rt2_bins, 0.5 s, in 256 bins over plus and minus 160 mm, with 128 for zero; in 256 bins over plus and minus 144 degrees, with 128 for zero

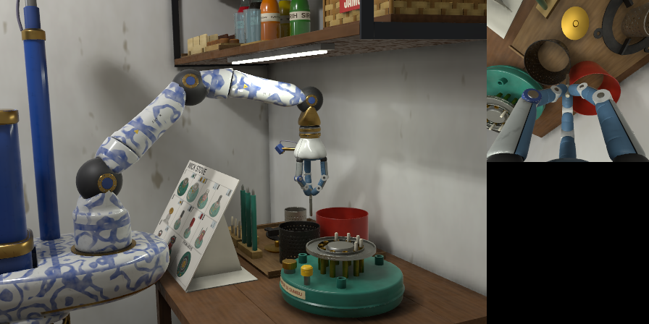R 624 -51 199, 0 0 -100, 97 22 0, 3, tips 0 -10 146, 8 5 146, -8 4 146. Base. Camera -107 -1376 500, 37 92 -14, 93 -38 -3

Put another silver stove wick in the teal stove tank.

0 113 37 137 128 128 122 255 128 128 128 129 127 128 128 128 128 128 128 128
